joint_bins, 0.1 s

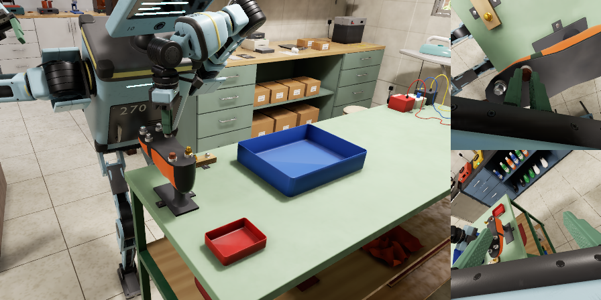R joints 150 114 -28 137 -53 100 60, 201 -404 1181, 86 8 -51, -16 -90 -40, 110. L joints 162 4 -109 99 -51 72 134, 404 -46 976, 0 0 -100, 79 -61 0, 13. Torso joints 322. Base. Camera 1220 -382 1354, -75 49 -45, 53 85 4

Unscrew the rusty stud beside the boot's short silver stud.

128 128 129 127 128 129 127 255 128 128 130 128 127 130 132 64 127 128 128 128
